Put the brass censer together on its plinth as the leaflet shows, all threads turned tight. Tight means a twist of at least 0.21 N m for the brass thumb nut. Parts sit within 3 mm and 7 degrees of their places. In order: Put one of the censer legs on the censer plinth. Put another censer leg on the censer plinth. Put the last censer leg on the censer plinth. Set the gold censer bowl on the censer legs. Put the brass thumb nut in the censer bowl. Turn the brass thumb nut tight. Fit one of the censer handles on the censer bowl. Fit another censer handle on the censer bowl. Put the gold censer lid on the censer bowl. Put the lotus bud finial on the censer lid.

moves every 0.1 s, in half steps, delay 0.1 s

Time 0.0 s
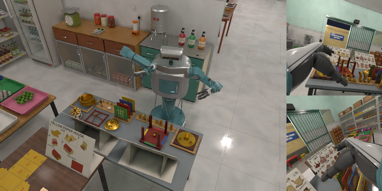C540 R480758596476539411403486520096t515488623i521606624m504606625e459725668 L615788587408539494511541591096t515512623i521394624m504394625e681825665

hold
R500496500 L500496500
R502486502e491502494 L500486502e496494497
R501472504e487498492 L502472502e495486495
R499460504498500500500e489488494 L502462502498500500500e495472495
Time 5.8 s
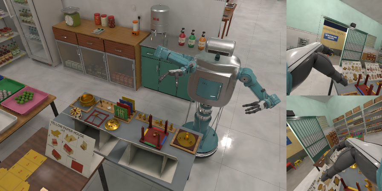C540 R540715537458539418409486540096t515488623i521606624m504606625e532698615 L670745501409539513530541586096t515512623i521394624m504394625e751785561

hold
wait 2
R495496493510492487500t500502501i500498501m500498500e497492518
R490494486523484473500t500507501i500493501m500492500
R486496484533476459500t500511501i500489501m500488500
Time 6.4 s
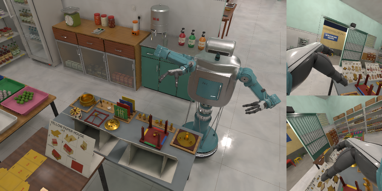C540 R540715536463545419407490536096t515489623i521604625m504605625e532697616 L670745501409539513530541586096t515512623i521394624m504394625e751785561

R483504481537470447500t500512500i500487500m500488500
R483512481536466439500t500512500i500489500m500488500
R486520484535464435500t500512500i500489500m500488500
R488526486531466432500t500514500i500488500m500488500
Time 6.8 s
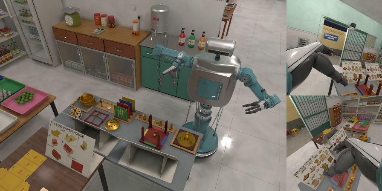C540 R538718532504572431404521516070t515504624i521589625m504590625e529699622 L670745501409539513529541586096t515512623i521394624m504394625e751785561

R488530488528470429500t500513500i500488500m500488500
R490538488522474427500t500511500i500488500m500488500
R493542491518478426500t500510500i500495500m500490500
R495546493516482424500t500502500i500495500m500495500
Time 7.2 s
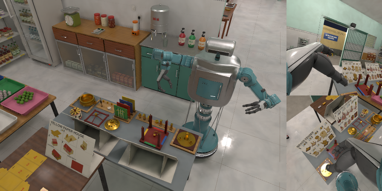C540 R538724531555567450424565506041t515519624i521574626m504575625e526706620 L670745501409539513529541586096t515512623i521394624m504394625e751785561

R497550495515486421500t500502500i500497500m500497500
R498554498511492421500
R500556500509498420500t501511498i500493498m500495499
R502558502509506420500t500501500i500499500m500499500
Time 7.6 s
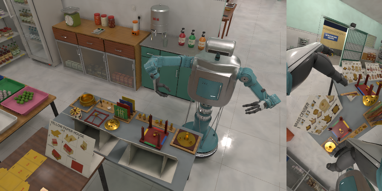C540 R539734530587530461471595508034t515522624i521570625m504570625e525717613 L670745501409539513530541586096t515512623i521394624m504394625e751785561

R506560503509510420500t500508499i500494499m500497499
R510562504509516420500t499497501i500503501m500502500e486580524
R511562506508522422500
R513562510512528425500
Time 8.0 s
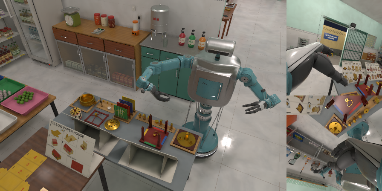C540 R540744530586480453530594514026t515527624i521567625m504569625e522734615 L670745501409539513530541586096t515512623i521394624m504394625e751785561

R515560510514534427500t500498500
R518560511517538430500
R520560513521542434500
R522560514524544437500
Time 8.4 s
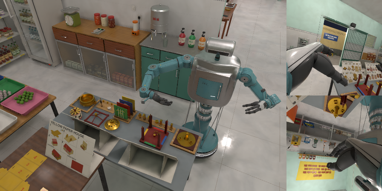C540 R542756531551449431576565509031t515524624i521570625m504570625e520750629 L670745501409539513530541586096t515512623i521394624m504394625e751785561

R524558514528546440500
R524556514533548445500
R524554512539548448500e508510564
R522554512542548450500
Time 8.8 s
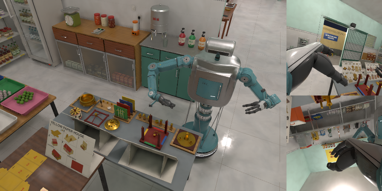C540 R544768533502455411595528488031t515524624i521570625m504570625e521757646 L670745501409539513530541586096t515512623i521394624m504394625e751785561

R520552511546544455500
R518542511540532466500
R515530506532520479500
R512522502525514484500
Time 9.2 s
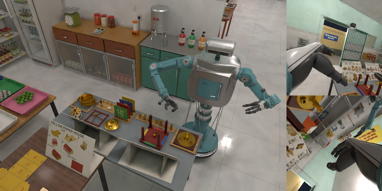C540 R547779535467487407594507466031t515524624i521570625m504570625e524763656 L670745501409539513530541586096t515512623i521394624m504394625e751785561

R512518502521512483500
R509520506521514483500
R507532509536520479500e599610492
R507546509553526470500e583586465
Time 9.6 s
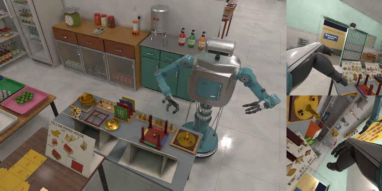C540 R549784536458507409591502458031t515524624i521570625m504570625e539784660 L670745501409539513530541586096t515512623i521394624m504394625e751785561

R509554509565528464500e554558442
R513558510569524462500e520530426
R514562512571516461500e492504422
R514566512573510459500e479490420
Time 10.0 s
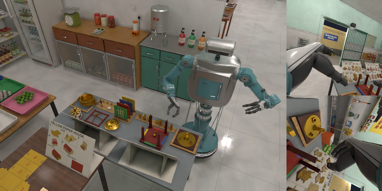C540 R552797539452556433583503444031t515524624i521570625m504570625e550796650 L670745501409539513530541586096t515512623i521394624m504394625e751785561

R516566515571502459500e478484424
R516570517570496457500e483482428
R517572519564492456500e492486438
R517570521557488459500e499490445
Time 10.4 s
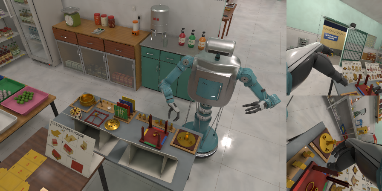C540 R556813544475593472584506446031t515524624i521570625m504570625e547794634 L670745501409539513530541586096t515512623i521394624m504394625e751785561

R515558521544488465500
R512542516528490474500
R507524509514494486500
R503510505505498495500
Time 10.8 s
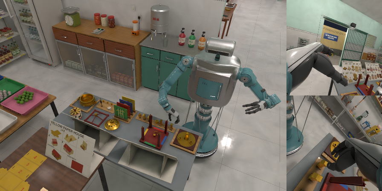C540 R559825549499600499589500454031t515524624i521570625m504570625e547793625 L670745501409539513530541586096t515512623i521394624m504394625e751785561

hold
R500500500
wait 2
R498502500
R498504502
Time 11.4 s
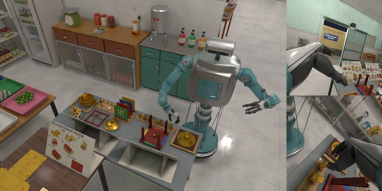C540 R560825549500600500589500454031t515524624i521570625m504570625e547793625 L670745501409539513530541586096t515512623i521394624m504394625e751785561

R497506504
R495508505
R495512505
R495518503502502498500
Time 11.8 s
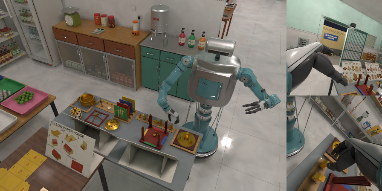C540 R559827550500600500589500454031t515524624i521570625m504570625e547793625 L670745501409539513530541586096t515512623i521394624m504394625e751785561

R498526502
R500530500500500500500t500503500i500497500m500498500
R500530500t500505500i500495500m500496500
R500528500i500495500m500496500
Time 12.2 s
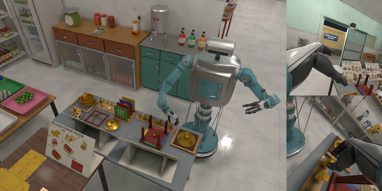C540 R559832550500600500589500454029t515525624i521569626m504569625e548794626 L670745501409539513530541586096t515512623i521394624m504394625e751785561

R500520500t500504500i500494500m500496500
R500512500t500504500i500494500m500496500
Rt500504500i500494500m500496500
Rt500504500i500494500m500496500
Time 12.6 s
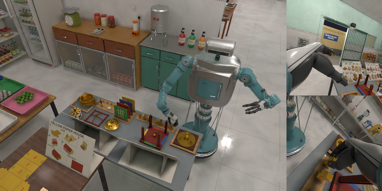C540 R559836550500600500589500454018t515530624i521561626m504564625e549794626 L670745501409539513530541586096t515512623i521394624m504394625e751785561

Rt500502500i500494500m500496500
Rt500499500i500499499m500496500
Ri500500499m500496500
Rm500495500
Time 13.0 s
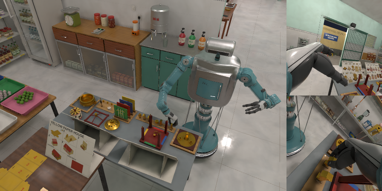C540 R559836550500600500589500454014t515530625i521558626m504559625e549794627 L670745501409539513530541586096t515512623i521394624m504394625e751785561

Rt500504499i500497500m500500499
Rt501511497i500494498m500499499
Rt501517495i499490497m500498498
R500496500t502517495i499490496m500496498
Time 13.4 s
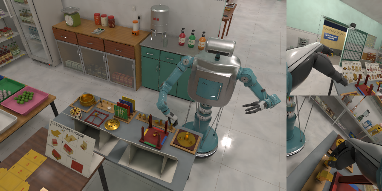C540 R559836550500600500589500454012t515531624i521558625m504559625e549794627 L670745501409539513530541586096t515512623i521394624m504394625e751785561

R500490500m500495498
R500482500i499489496
R500474500
R501462496500504500500
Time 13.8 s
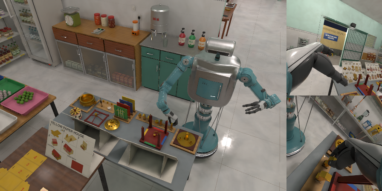C540 R559833550500600500589500454011t515532624i521558625m504558625e548794627 L670745501409539513530541586096t515512623i521394624m504394625e751785561

R504448490500510500500
R512436476500524500500
R521428457500544500500
R530430442500560500500
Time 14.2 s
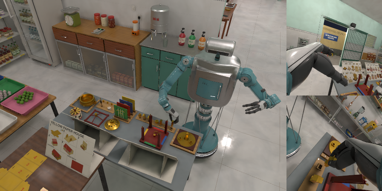C540 R560822546500600500582500443011t515532624i520558625m504558625e547793625 L670745501409539513530541586096t515512623i521394624m504394625e751785561

R533438434500570500500e533510461
R535448431498574498500e544514454
R536458429498576498500
R537468431498576500500
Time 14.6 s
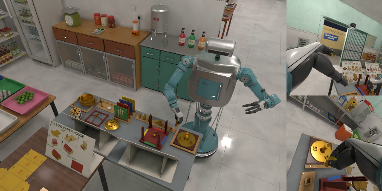C540 R567810533501600500544500410011t515532624i520558625m504558625e553794617 L670745501409539513530541586096t515512623i521394624m504394625e751785561

R537474431500576502500e546498443
R539480433500576502500e530484442
R539486435498576502500e518472438
R540496438498576500500e519464434
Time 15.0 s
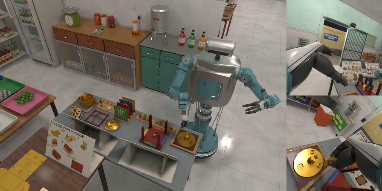C540 R575804518500600500490500401011t515532624i520558625m504558625e562793605 L670745501409539513530541586096t515512623i521394624m504394625e751785561

R542504440498576500500e528458428
R543516444498576502500t501515495e550460429
R547532449500576502500e570462432
R546548463500566500500e564466445
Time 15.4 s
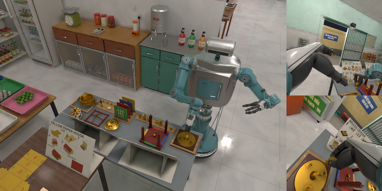C540 R584807506499600499439499421011t515532624i520558625m504558625e569785590 L670745501409539513530541586096t515512623i521394624m504394625e751785561

R541566482498552500500e544474465
R531570499498536502500e523486481
R519556509498518500500e507494493
R509536509500506498500e496500501
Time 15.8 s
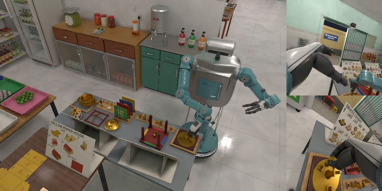C540 R592819503498600499416498446011t515532624i520558625m504558625e579780582 L670745501409539513530541586096t515512623i521394624m504394625e751785561

R503516507
hold
hold
hold
hold
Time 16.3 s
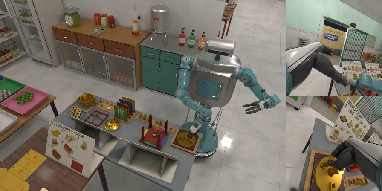C540 R592823504499600499415499447011t515532624i520558625m504558625e578780582 L670745501409539513530541586096t515512623i521394624m504394625e751785561

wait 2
R500502498
R498506498500502502500e499496496
R498508498e495492495
R498510500e495492495
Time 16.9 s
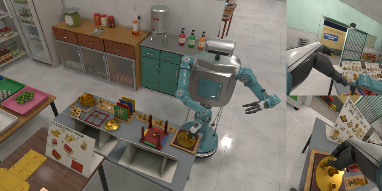C540 R592824503498600499415498447011t515532624i520558625m504558625e578780582 L670745501409539513530541586096t515512623i521394624m504394625e751785561

R498510500e496494497
R498510500500502500500e497494495
R500510498e497494495
R500510498e497494495
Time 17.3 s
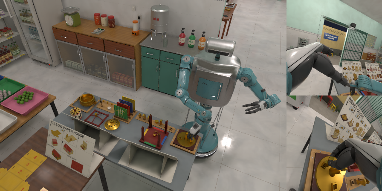C540 R592826503498600499414498448011t515532624i520558625m504558625e577778581 L670745501409539513530541586096t515512623i521394624m504394625e751785561

R500510500e496494497
R500510502e496494497
R500512502e496494497
R500510500e496496497
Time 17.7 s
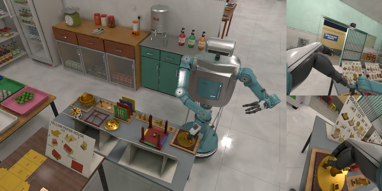C540 R592828503498600499414498448011t515532624i520558625m504558625e577777580 L670745501409539513530541586096t515512623i521394624m504394625e751785561

R500510500e499496496
R500510500e499494496
R500508500t500514496i500489496e498494498
Re498498498
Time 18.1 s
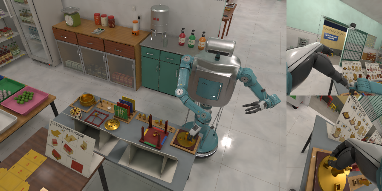C540 R592830503498600498414497448011t514532624i520558625m504558625e576776580 L670745501409539513530541586096t515512623i521394624m504394625e751785561

hold
R500500500
hold
hold
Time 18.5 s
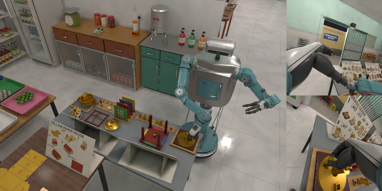C540 R592830503498600499414498448011t514532624i521557625m504558625e576775579 L670745501409539513530541586096t515512623i521394624m504394625e751785561

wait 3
Rt501508498i500495498m500498499
Rt501500500i500499500m500499500
Rt500499500i500501500m500501500
Rt500498500i500502500m500502500
Rt500498500i500502500m500503500
Rt500498500i500503500m500503500
Rt500496500i500508500m500506500
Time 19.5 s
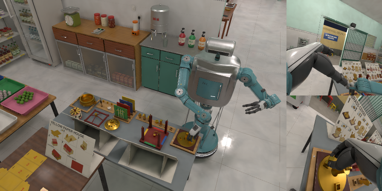C540 R592830503498600499414498448017t514529624i521560625m504561625e576775579 L670745501409539513530541586096t515512623i521394624m504394625e751785561

Rt501498500i500507500
Rm500504500
hold
Re496490497
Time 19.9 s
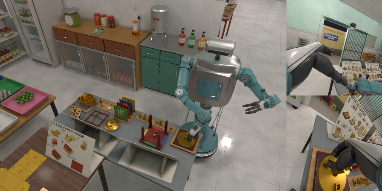C540 R592830503498600499414498448025t515526624i521567626m504566625e576775579 L670745501409539513530541586096t515512623i521394624m504394625e751785561

hold
R498500500e495488495 L500500500
Re493490495
R498494500
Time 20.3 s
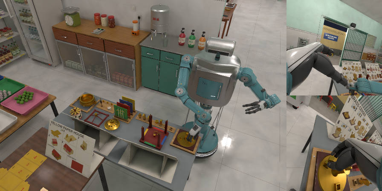C540 R592830503498600499415498448026t515526624i521567626m504567625e575774579 L670745501409539513529541586096t515512623i521394624m504394625e751785561

R500486500e491486494
R500476500e487478492
R500466500e484470489
R499456506502502500500e478462488
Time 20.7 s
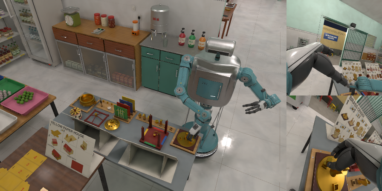C540 R592827503498600498414497448026t515526624i521567626m504567625e573771577 L670745501409539513530541586096t515512623i521394624m504394625e751785561

R493446519502506500500e467460491
R482444546500516498500t500497500i500503500m500503500e455474505
R469450578500530498500e442490521
R457462602502540498500e433486528
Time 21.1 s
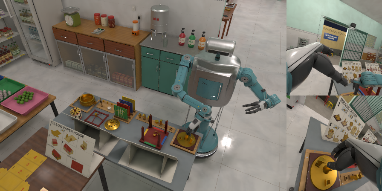C540 R589816510498600499411498455028t515525624i521569626m504568625e566764576 L670745501409539513530541586096t515512623i521394624m504394625e751785561

R449478615502546498500t500499500e428474529
R444492619502548500500e426458531
R440504620502550500500e430448531
R435514617504552499500e433450536
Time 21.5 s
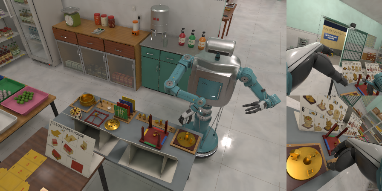C540 R579812534499600499401498486031t515524624i521570626m504570625e551759583 L670745501409539513530541586096t515512623i521394624m504394625e751785561

R429520614504554499500e436452542
R423530603502554498500e442454545
R415540586502554498500e447472552
R414546555502550498500e459500552
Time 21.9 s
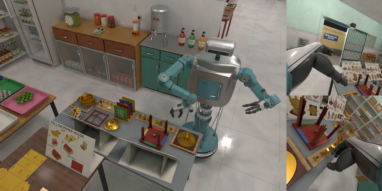C540 R563817556499600499403500524031t515524624i521570626m504570625e537748592 L670745501409539513530541586096t515512623i521394624m504394625e751785561

R417548513502538498500e478514535
R434542481502524500500e496514512
R456532469e507510493
R476518472
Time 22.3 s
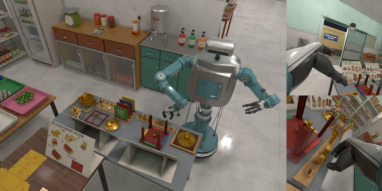C540 R548826558500600501412500547031t515524624i521570626m504570625e532749599 L670745501409539513530541586096t515512623i521394624m504394625e751785561

hold
R499500496498500500500
hold
hold
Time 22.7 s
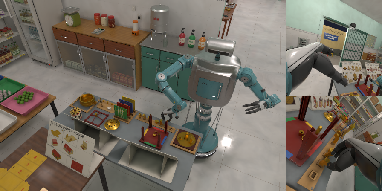C540 R546828555500600500412500547031t515524624i521570626m504570625e533750598 L670745501409539513530541586096t515512623i521394624m504394625e751785561

hold
R500506500
R500514500
R500524500500502502500
R500528500t500503500i500497500m500498500
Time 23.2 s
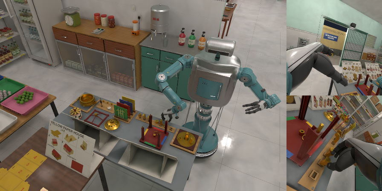C540 R546830555500600500412500547031t515524624i521570626m504570625e533751598 L670745501409539513530541586096t515512623i521394624m504394625e751785561

R502528500t500505500i500494500m500495500
R500526500t500505500
R500518500t500505500i500494500m500495500
R500510500t500504500i500494500m500495500
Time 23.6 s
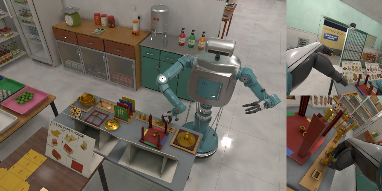C540 R546835555499600500412499547022t515528624i521565626m504565625e535754597 L670745501409539513530541586096t515512623i521394624m504394625e751785561

Rt500504500i500494500m500495500
Rt500504500i500494500m500495500
Rt500499500m500495500
Rt500501500i500497499m501500500
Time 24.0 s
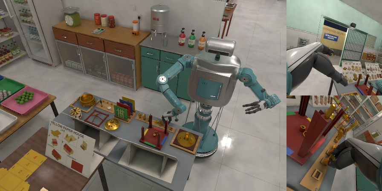C540 R546836555499600500412499547013t515531625i521559626m504560625e535755597 L670745501409539513530541586096t515512623i521394624m504394625e751785561

R500502500t501508498i499495498m501499499
Rt501515496i499492497m500498499
Rt502518494i499490496m500496498
Ri499489496
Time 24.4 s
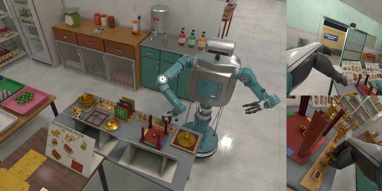C540 R546836555499600500412499547012t515532624i521558626m504560625e535755597 L670745501409539513530541586096t515512623i521394624m504394625e751785561

Ri499488496m500495498
R500496500
R500490500
R500480500
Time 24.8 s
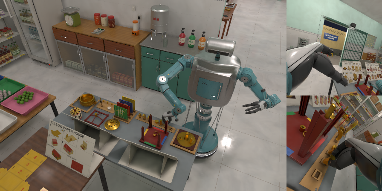C540 R546836555499600500412499547011t515533624i520558626m504559625e535755597 L670745501409539513530541586096t515512623i521394624m504394625e751785561

R500474500
R504466501500490500500
R514458500500472500500e487468504
R525460498500452500500e487464504
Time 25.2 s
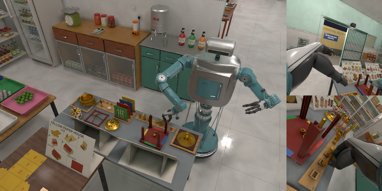C540 R547830555499600500410500543011t515533624i520558626m504559625e534753598 L670745501409539513530541586096t515512623i521394624m504394625e751785561

R535470498500434500500e489468504
R541480495500422500500e491474507
R542488491502418500500e491476507
R541492486500418500500e493476507
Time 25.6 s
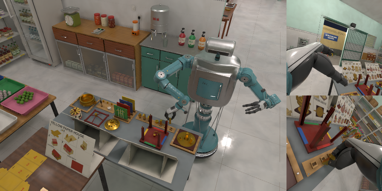C540 R554824554499600500400499494011t515533624i520558626m504559625e531746599 L670745501409539513530541586096t515512623i521394624m504394625e751785561

R541496484500418500500e490476511
R540496480500418500500e490478513
R537498474500420500500e490476513
R536500465498420498500e487488520
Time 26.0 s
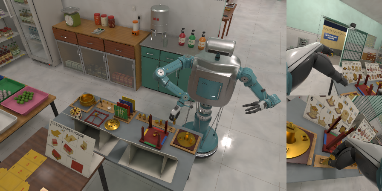C540 R563823551499600500421499439011t515533624i520558626m504559625e529741600 L670745501409539513530541586096t515512623i521394624m504394625e751785561

R533500457498418498500e486496524
R529502444498418500500e494488509
R525500423498420500500e503484492
R517498406500430498500e514490476
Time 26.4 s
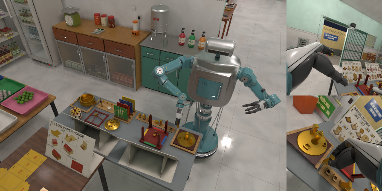C540 R570824540499600499469498405011t515533624i520558626m504559625e528738603 L670745501409539513530541586096t515512623i521394624m504394625e751785561

R505498393500448498500t501515495e527486458
R496494400498468498500e534486451
R492494422496486497500e528498462
R492494450498496498500e515508480
